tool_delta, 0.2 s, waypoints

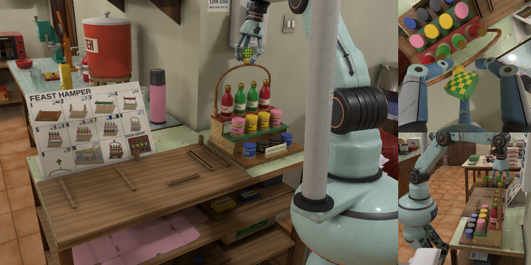R 195 271 1398, -18 98 -11, -88 -11 46, 44, tips 0 -30 146, 25 15 146, -26 15 146. Base. Camera 634, 1 40 92, 100 -3 0

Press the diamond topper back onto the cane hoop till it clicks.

R497498509500500500499t500500500i500500500m500500500 B500500500
